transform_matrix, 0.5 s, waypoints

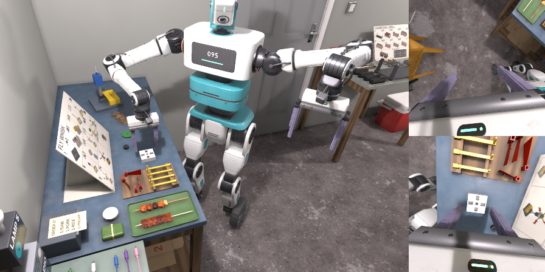R 408 -190 59, 0 0 -100, 74 -68 0, 82. L 351 472 325, 0 0 -100, 0 -100 0, 128. Base. Camera 1170 453 871, -72 -33 -60, -45 89 5
right matrix: 0.678 0.735 0.002 0.408 0.735 -0.678 0.000 -0.190 0.001 0.001 -1.000 0.059; gripper: 0.082
left matrix: 1.000 0.002 0.001 0.351 0.002 -1.000 0.001 0.472 0.001 -0.001 -1.000 0.325; gripper: 0.128
base: 0.000 0.000 0.000

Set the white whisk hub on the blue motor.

right matrix: 0.677 0.736 0.003 0.411 0.736 -0.677 0.003 -0.184 0.004 0.000 -1.000 0.041
left matrix: 1.000 0.002 0.001 0.351 0.002 -1.000 0.000 0.472 0.001 0.000 -1.000 0.325
